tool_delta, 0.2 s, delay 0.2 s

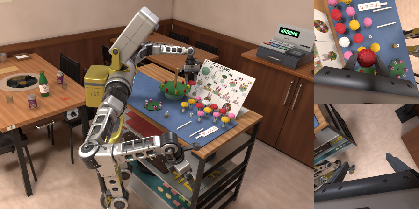R 163 781 795, 38 91 20, 46 0 -89, 110. L 286 801 1673, 11 90 -41, -96 0 -26, 48. Base. Camera 1000, 4 51 86, 100 -7 0

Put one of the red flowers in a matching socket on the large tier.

R500500500 L411485447513499471490 B500500500
